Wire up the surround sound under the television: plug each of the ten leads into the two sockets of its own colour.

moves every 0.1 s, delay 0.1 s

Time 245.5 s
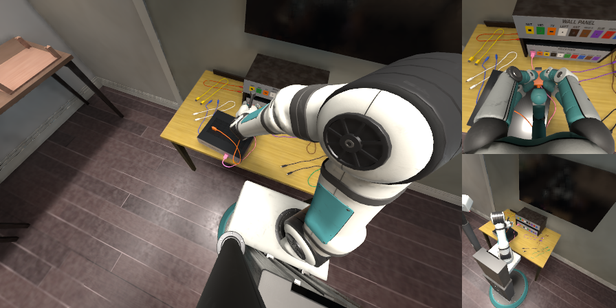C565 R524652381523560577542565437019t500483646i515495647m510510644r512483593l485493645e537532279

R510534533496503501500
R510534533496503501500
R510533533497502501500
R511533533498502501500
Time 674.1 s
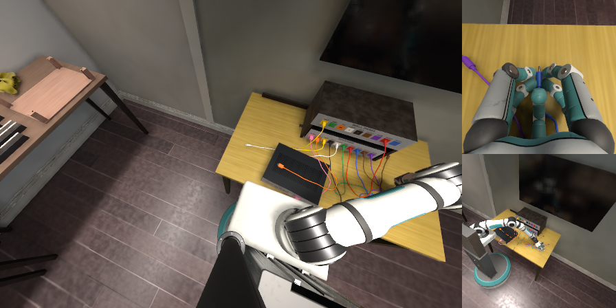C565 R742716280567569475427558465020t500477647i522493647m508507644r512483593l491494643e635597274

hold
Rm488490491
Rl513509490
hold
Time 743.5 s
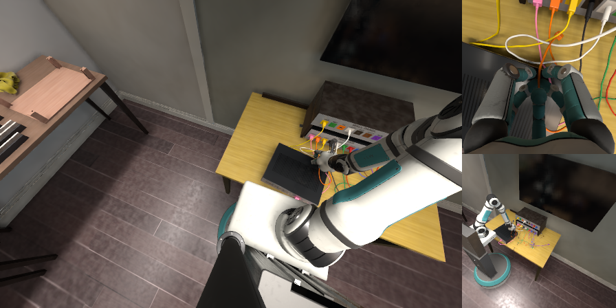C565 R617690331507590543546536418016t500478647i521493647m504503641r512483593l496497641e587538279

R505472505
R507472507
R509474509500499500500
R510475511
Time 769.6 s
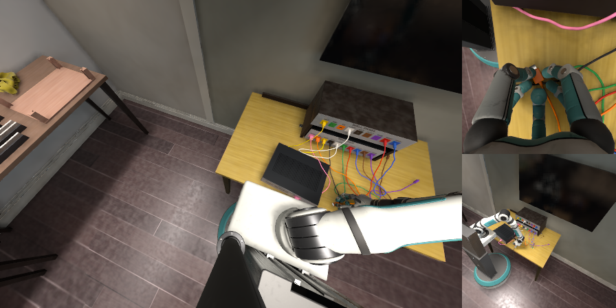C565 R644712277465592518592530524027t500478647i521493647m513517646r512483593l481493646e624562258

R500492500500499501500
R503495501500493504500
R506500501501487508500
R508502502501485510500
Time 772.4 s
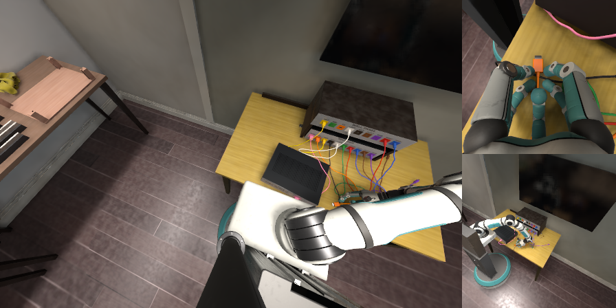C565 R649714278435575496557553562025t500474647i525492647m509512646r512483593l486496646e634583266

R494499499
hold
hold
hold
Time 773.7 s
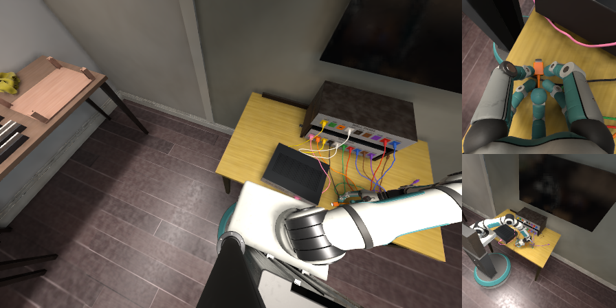C565 R648712278435575496557553562025t500475647i525492647m509512646r512483593l486495646e633581266

hold
hold
hold
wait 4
R489497498500500497500
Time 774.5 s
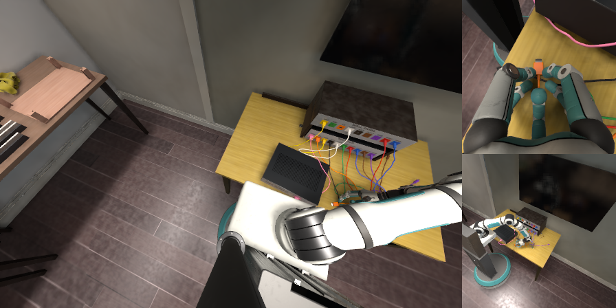C565 R648712278435575496557553562026t500478647i521493647m511517646r512483593l481494646e633581266

R480495498500501494500
R483497499
R491502499
R497505499
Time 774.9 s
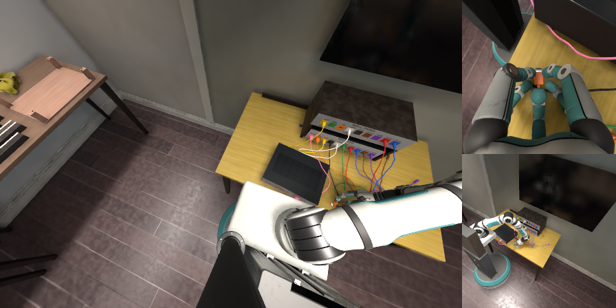C565 R642712277439579497561550562026t500478647i521493647m511517646r512483593l481494646e630575266

R499504499
R499502499
hold
hold
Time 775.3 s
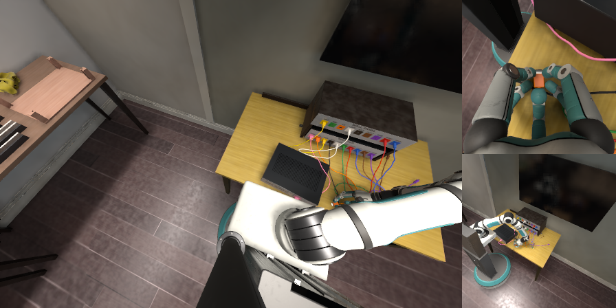C565 R642713277438579497561550562026t500478647i521493647m511517646r512483593l481494646e631576266

hold
Rm496493500l508503500
Rm491487493l514505493
Rm491487492l515505492
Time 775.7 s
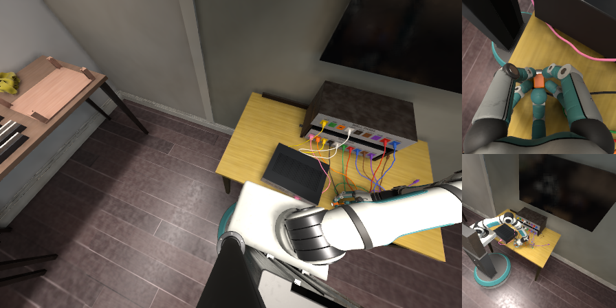C565 R642713277438579497561550562025t500478647i521493647m510514647r512483593l483494647e631576266

Rm490487490l516506490
Rm489489492l514507492
Rl513508492
Rm488491492
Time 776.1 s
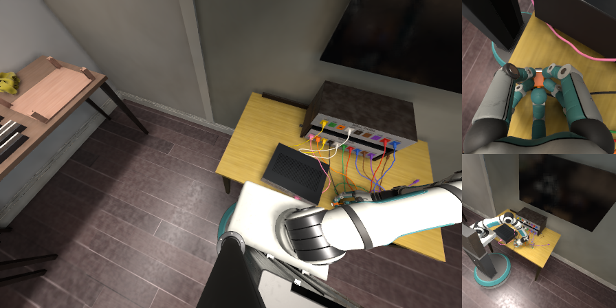C565 R642713277438579497561550562023t500478647i521493647m511511646r512483593l486493645e631576266

hold
hold
R499496500
R500492500
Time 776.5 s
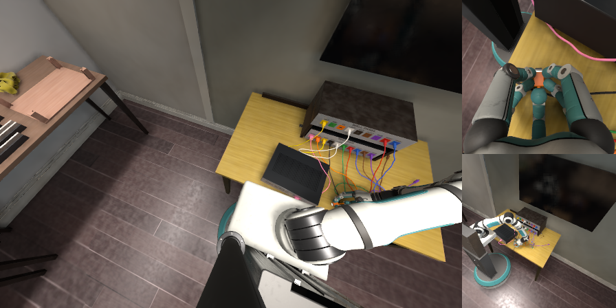C565 R642713277438579497561550562023t500478647i521493647m511511646r512483593l486493646e630576266

R502491500
R505493500
R509495500
R510498500
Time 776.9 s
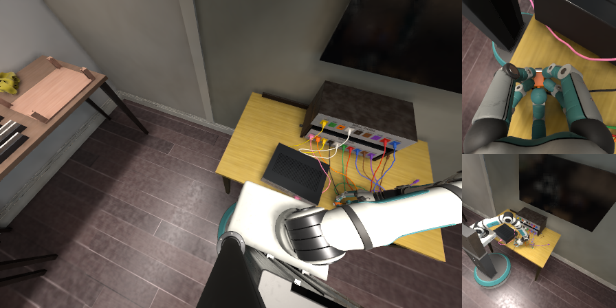C565 R644710277438579497561550562023t500478647i521493647m511511646r512483593l486493646e630575266

hold
R501499500
hold
hold
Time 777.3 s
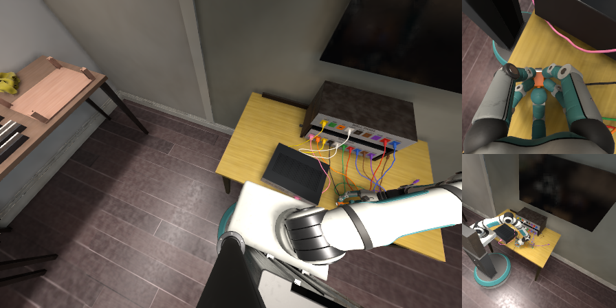C565 R646710278438579497561550562023t500478647i521493647m511511646r512483593l486493646e630575266

hold
R499502499501500495500
R499504499501500490500
R498503499501500489500
R498503499500500491500
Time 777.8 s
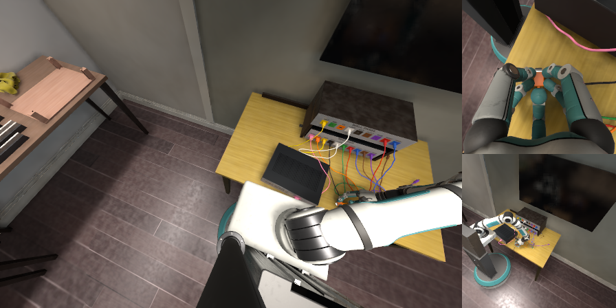C565 R646712277446584497565544562023t500478647i521493647m511511646r512483593l486493646e628571266

R499501499500500494500
hold
hold
hold
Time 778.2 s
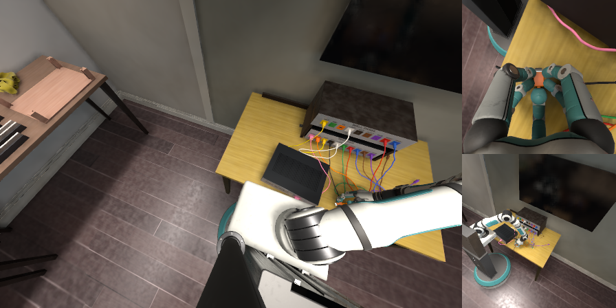C565 R646712277452588497568539562023t500478647i521493647m511511646r512483593l486493646e627569266

Rt500498500i502499500m502503500l493498500
Rm503504500
Rm504506500l492498500
Rm503504500
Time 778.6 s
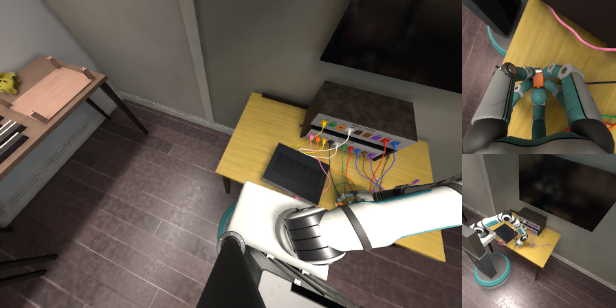C565 R646712277452588497568539562027t500476647i523492647m513514646r512483593l481491645e627569266

Rm499501501l500501501
Rm497499501l503503501
Rl504503501
hold
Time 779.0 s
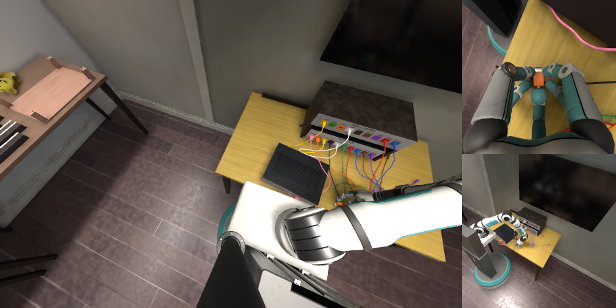C565 R646712277452588497568539562027t500476647i523492647m512515647r512483593l481493647e627569266

hold
R502500500500500505500m499500500l501501500
R505501500500499509500
R506502500499499511500
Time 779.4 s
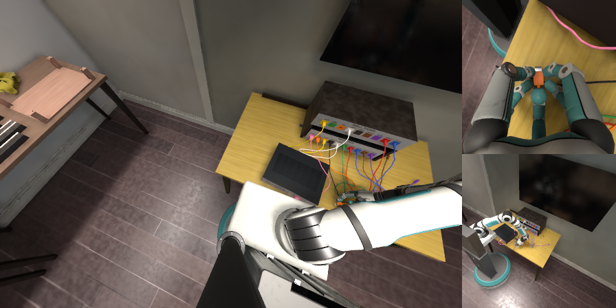C565 R647713277446584497565544563026t500476647i523492647m511515647r512483593l482494647e630573266

R506501500499499511500
R506501500500499510500
R505501500500499510500
R503500500
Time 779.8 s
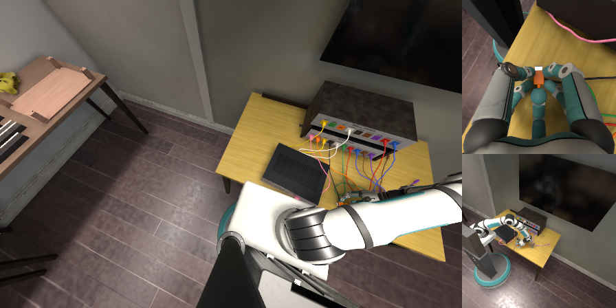C565 R650713278433574495556554563026t500476647i523492647m511515647r512483593l482494647e634584266

R500500500500500502500
hold
hold
hold
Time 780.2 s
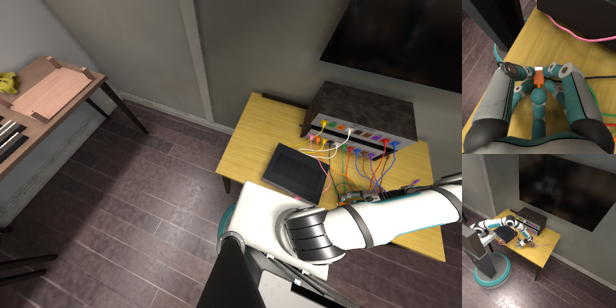C565 R650713278432573495555555563026t500476647i523492647m511515647r512483593l482494647e634585266

hold
Rt500498500i502500500m497496500l504502500
hold
Rt500498500l505502500
Rm496495499l507503498
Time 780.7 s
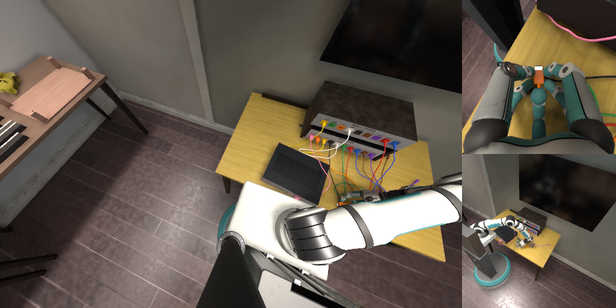C565 R650713278432573495555555563027t500474647i525492647m510514648r512483593l483494648e634585266

Rm494493497l509504496
Rm492492495l511505494
Rm490491493l512507493
Rl512508492
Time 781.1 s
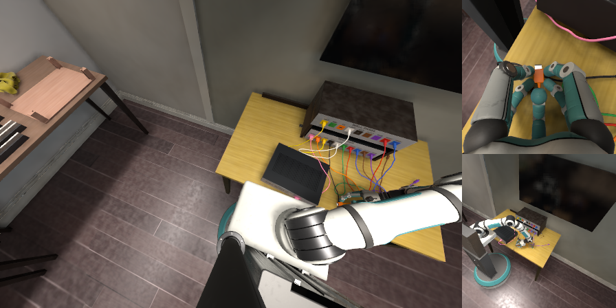C565 R650713278432573495555555563026t500474647i525492647m510512648r512483593l485494648e634585266

Rm489493493l512509492
hold
hold
R498495499500501497500
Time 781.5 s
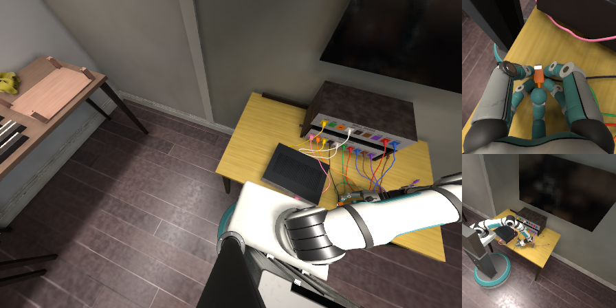C565 R650713278432573495555555563027t500474647i525492647m510513648r512483593l485495648e634585266

R496491499501501493500
R493489499501502489500
R491490499501502486500
R491493499502502484500
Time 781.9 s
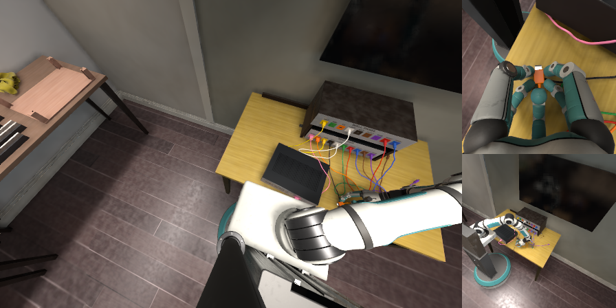C565 R648710277441581498562547562027t500474647i525492647m510514648r512483593l485496648e629573265

R491497499502502484500
R493501499501501486500
R496503500501500488500
R498504500500500493500
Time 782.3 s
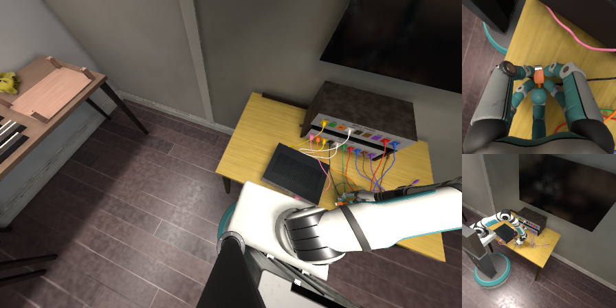C565 R646710277460592501572531562027t500474647i525492647m510514648r512483593l485496648e623563265

R499504499
hold
hold
hold
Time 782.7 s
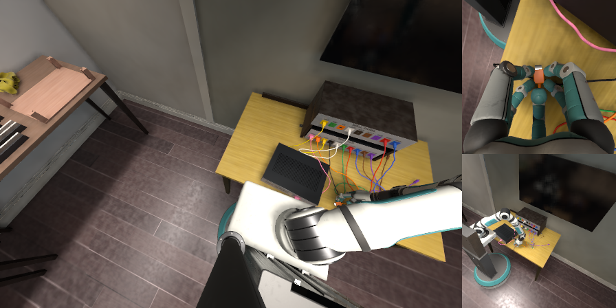C565 R646712277464593500574528562027t500474647i525492647m510514648r512483593l485496648e623563265

Rm504507500l497499500
Rl495499500
Rm504507500l494498501
Rm503503499
